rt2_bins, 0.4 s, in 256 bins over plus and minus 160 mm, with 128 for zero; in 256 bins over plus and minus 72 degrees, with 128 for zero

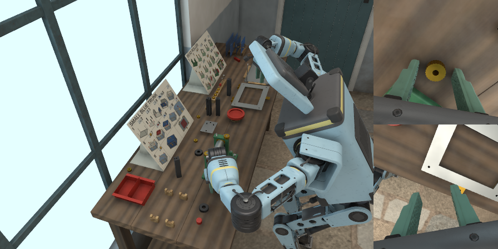R 381 -393 205, 0 0 -100, 60 -80 0, 42. L 418 289 16, -1 0 -100, 87 49 -1, 48. Base. Camera 156 1114 1083, 33 -71 -62, -93 -37 -7

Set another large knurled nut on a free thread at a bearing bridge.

0 128 128 128 128 128 128 158 128 128 127 128 128 128 218 128 128 128
